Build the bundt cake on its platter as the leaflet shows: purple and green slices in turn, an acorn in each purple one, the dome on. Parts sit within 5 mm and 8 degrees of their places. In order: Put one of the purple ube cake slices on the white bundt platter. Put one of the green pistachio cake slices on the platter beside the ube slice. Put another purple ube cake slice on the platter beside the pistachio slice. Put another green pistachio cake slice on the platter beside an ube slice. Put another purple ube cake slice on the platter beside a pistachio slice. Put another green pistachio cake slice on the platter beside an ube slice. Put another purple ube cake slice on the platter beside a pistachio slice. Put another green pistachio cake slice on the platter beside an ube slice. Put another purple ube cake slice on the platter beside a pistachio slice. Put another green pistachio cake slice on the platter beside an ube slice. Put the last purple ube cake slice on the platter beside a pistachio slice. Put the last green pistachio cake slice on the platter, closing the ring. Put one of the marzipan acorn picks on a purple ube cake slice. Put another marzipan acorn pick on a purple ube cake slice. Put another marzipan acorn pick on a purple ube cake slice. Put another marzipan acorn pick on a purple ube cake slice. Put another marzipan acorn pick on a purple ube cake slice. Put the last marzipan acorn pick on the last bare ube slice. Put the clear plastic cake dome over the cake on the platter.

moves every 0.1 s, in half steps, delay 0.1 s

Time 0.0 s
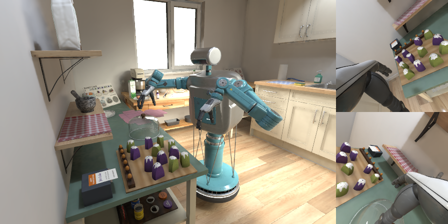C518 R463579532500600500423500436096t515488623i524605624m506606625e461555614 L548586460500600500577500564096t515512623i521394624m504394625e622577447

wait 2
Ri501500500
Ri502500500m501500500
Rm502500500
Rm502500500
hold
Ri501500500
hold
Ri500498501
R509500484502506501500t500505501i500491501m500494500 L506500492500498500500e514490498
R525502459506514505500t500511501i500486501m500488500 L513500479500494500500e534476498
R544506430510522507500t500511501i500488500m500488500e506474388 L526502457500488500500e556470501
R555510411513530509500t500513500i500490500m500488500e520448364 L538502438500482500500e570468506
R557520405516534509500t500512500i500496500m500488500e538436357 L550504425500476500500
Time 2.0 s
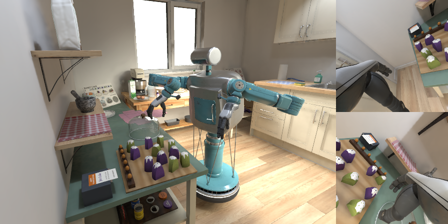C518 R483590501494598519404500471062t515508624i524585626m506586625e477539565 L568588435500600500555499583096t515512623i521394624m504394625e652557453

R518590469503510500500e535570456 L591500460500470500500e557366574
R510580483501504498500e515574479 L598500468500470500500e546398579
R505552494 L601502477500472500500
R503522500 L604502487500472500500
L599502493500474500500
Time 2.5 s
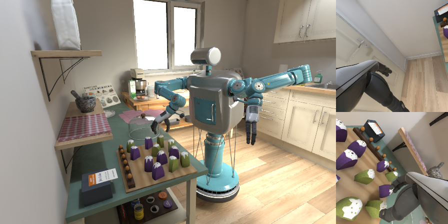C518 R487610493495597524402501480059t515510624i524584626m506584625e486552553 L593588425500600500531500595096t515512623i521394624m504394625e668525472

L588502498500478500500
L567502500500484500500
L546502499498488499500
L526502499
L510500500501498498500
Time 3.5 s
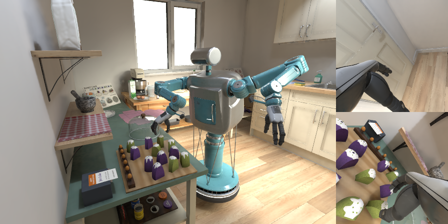C518 R487610493495597524402500479059t515510624i524584626m506584625e486553553 L615589424500600500512500599096t515512623i521394624m504394625e674517489

B524513512
R498504496 L498504496 B536519517
B545523521
B550526524
B552528526
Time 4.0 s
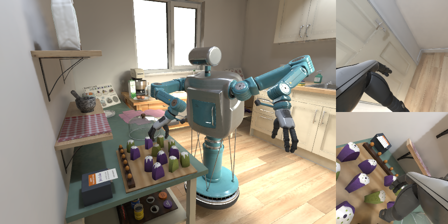C518 R485611463494597523404500472059t515510624i524584626m506584625e480553524 L617589403500600500505500600096t515512623i521394624m504394625e672517472

B552528526
B548526524
B542522520
B533517516
B523511511
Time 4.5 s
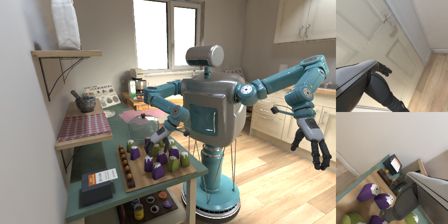C518 R485611427492597523407501464059t515510624i524584626m506584625e475553487 L622589379500600500497500600096t515512623i521394624m504394625e671517452

B511505505
hold
hold
hold
hold
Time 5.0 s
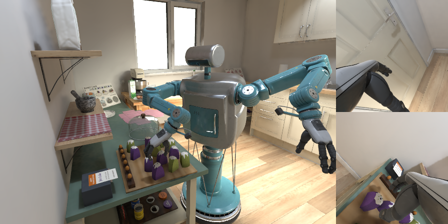C518 R486610424491597523407500463059t515510624i524584626m506584625e474553483 L623589377500600500496500600096t515512623i521394624m504394625e671517450

hold
hold
R497504498
R495510494
R496520495
R498528499e503526500
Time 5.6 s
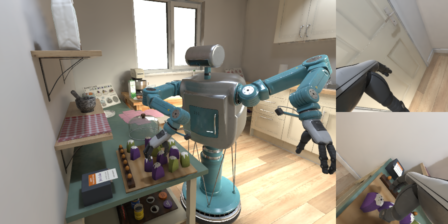C518 R485612423491597523407500463059t515510624i524584626m506584625e475553483 L622589377500600500496500600096t515512623i521394624m504394625e671517450

R502540501e503540500
R502552501e504544501
R500556500e506544502
R500550500t500502500i500498500m500497500e509544504
R500538500t500505500i500496500m500495500e508534503
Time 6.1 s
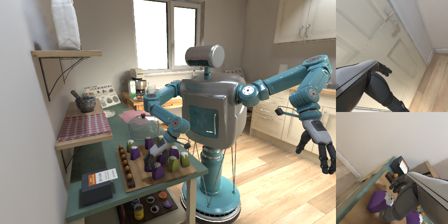C518 R485623423491597523407500463059t515510624i524584626m506584625e476563483 L622589377500600500496500600096t515512623i521394624m504394625e671517450

R500524500i500495500
R500512500t500504500i500495500m500495500
Rt500504500i500495500m500495500
R500500500t500499500i500495500m500495500
Rt500501500i500499500m500499500
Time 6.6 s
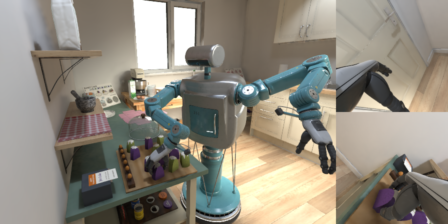C518 R485629423491597523407500463049t515514624i524578626m506578626e477568484 L622589377500600500496500600096t515512623i521394624m504394625e671517450

Rt500506499i500499499m500499499
Rt501512499i500498499m500498499
Rt501512499i500496500m500497499
Rt501511499i500494500m500494499
Ri499493500
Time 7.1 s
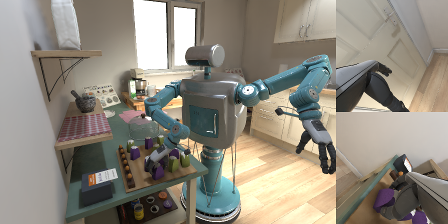C518 R485629423492597523407500463046t515517624i524578625m506577625e477568484 L622589377500600500496500600096t515512623i521394624m504394625e671517450

Ri499493499m500493499
R500498500t501510499
R500480500
R499456502
R494430508
R486414519e467442511
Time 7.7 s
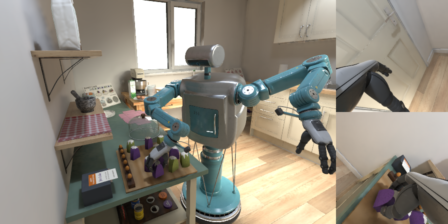C518 R485624423491597522407500463043t515517624i523575625m506575625e476566484 L622589377500600500496500600096t515512623i521394624m504394625e671517450

R468414536t500511498i500494499m500495499e452418525
R455428554e443408540
R445448569e437426556
R437466576e438438568
R434480580e440454575
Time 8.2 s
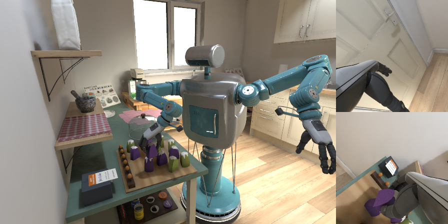C518 R476605434491597522407500463041t515518624i524574625m506574625e463547493 L623589377500600500496500600096t515512623i521394624m504394625e671517450

R434488580e444470580
R435498579e447488583
R438500574e454494583
R451500561502500501500e466496570
R466498542
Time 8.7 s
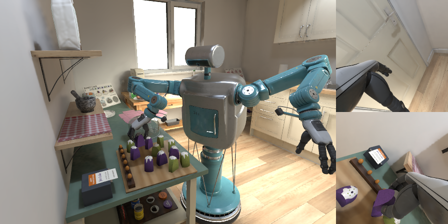C518 R457602457491597522407500463040t515519624i524574625m506574625e446539518 L622589377500600500496500600096t515512623i521394624m504394625e671517450

R483500520
hold
R500500500
hold
hold
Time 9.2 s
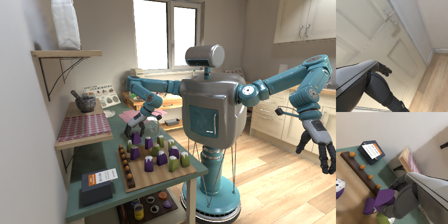C518 R454602461491597523407500463040t515519624i524574625m506574625e445539521 L622589377500600500496500600096t515512623i521394624m504394625e671517450

hold
B499498500
B496492500
B493483500
B490474500
B487466500
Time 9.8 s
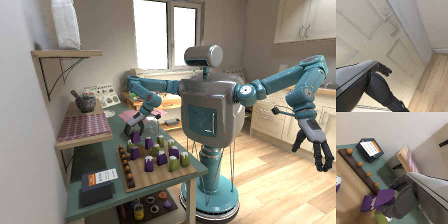C518 R452602465491597523407500463040t515519624i524574625m506574625e443539524 L620589381500600500496500600096t515512623i521394624m504394625e669517454

B484459500
B481453500
B479447500
B478443500
B477440500
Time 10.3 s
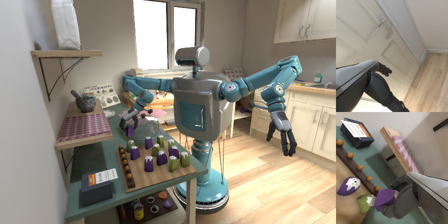C518 R438602490491597523407500463040t515519624i524574625m506574625e431539547 L607589406500600500496500600096t515512623i521394624m504394625e657517477

B476439499
B475438499
B476438500
B477440500
B478444500
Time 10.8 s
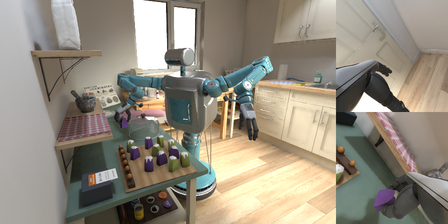C518 R421602523491597523407500463040t515519624i524574625m506574625e414539580 L589589439500600500496500600096t515512623i521394624m504394625e639517509

B479448500
B481453500
B484459500
B487467500
B490475500
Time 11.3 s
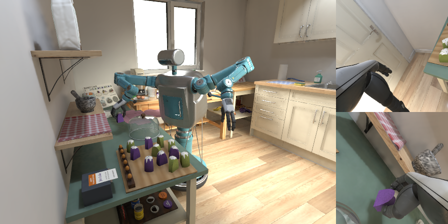C518 R407602548491597523407500463040t515519624i524574625m506574625e400540607 L576589464500600500496500600096t515512623i521394624m504394625e625517536

B494483500
B497491500
hold
hold
hold
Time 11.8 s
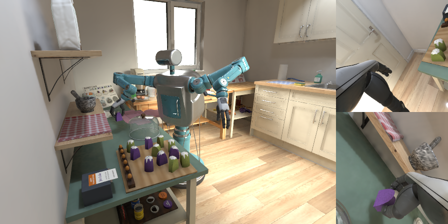C518 R404602554491597523407500463040t515519624i524574625m506574625e395540614 L573589470500600500496500600096t515512623i521394624m504394625e621517544

hold
R498500503
R490500520
R480500545
R466500574
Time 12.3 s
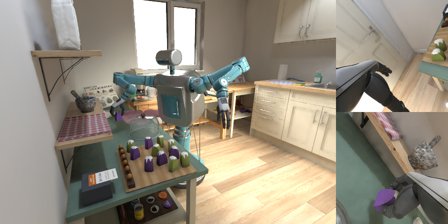C518 R403602557491597523407500463040t515519624i524574625m506574625e395540616 L573589470500600500496500600096t515512623i521394624m504394625e621517544

R456500597
R450500609e484506630
R444500613500498500500e498508642
R443500612
R441500611
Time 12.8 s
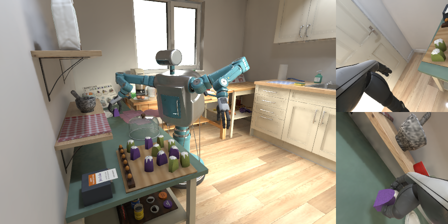C518 R388602587491597522407500462040t515519624i524574625m506574625e391543654 L573589470500600500496500600096t515512623i521394624m504394625e621516544

R440500612
R440500612
R444500613500498500500
R448500615
R451500618e589550598
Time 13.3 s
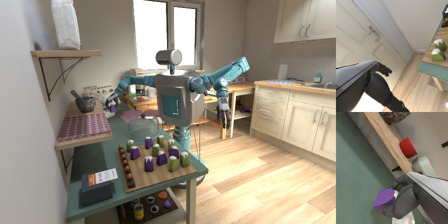C518 R374602614491597522408500461040t515519624i524574625m506574625e403552684 L573589470500600500496500600096t515512623i521394624m504394625e621517544

R453500619e590552581
R450500615e583540563
R444500613e572528548
R434500608503498500500e549518528
R422500596e522510511
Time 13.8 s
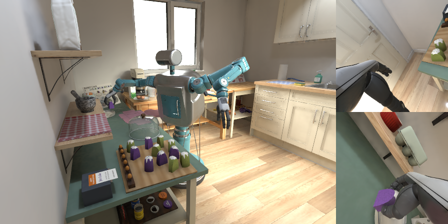C518 R360602645491597522408500461040t515519624i524574625m506574625e425563704 L573589470500600500496500600096t515512623i521394624m504394625e621517544

R406498580e492496497
R394500564e469490482
R384500546
R379498533
R379502523
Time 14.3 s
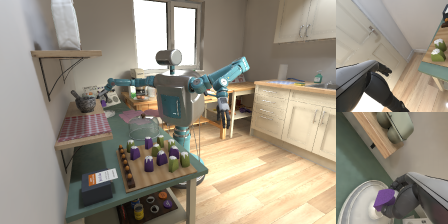C518 R332602664492597522408501461040t515519624i524574625m506574625e422561702 L573589470500600500496500600096t515512623i521394624m504394625e621517544

R384508516
R412516512500500503500
R447520508
R473516503
R488508499
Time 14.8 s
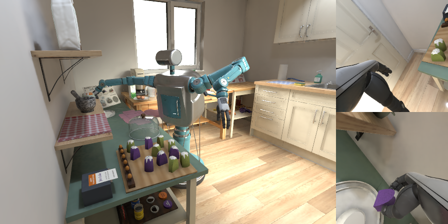C518 R310606668491597522408501461040t515519624i524574625m506574625e405553687 L573589470500600500496500600096t515512623i521394624m504394625e621517544

R494502498
Rt501510499m500495499
hold
hold
hold
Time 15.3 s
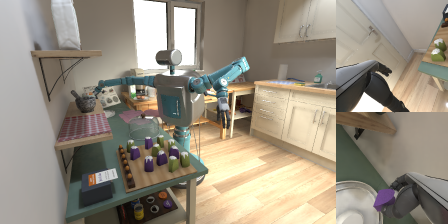C518 R309606668491597522408500460040t515519624i524574625m506574625e404553685 L573589470500600500496500600096t515512623i521394624m504394625e621517544

hold
hold
R501500498
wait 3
R504516498500498500500
R505534496
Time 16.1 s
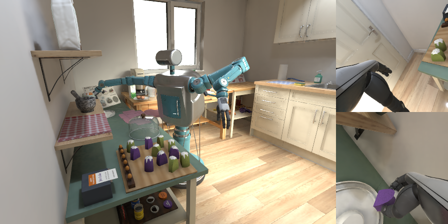C518 R309607668490597522408500460040t516519624i524574625m507574625e404553685 L573589470500600500496500600096t515512623i521394624m504394625e621517544

R501552498
R498562499
R500566500
R501560498
R501544498
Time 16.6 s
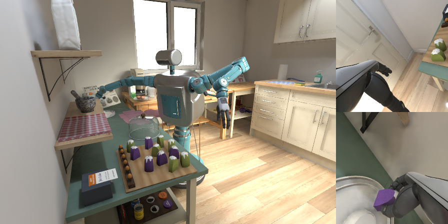C518 R309622667490597522408500460040t516519624i524574625m507574625e402554683 L573589470500600500496500600096t515512623i521394624m504394625e621517544

R500528500t501507499i500496500m500496499
R502516501t500503500i500499500m500499500
R500506500t500499500i500501500m500501500
Rt500499500i500501500m500501500
Rt500498500i500502500m500502500
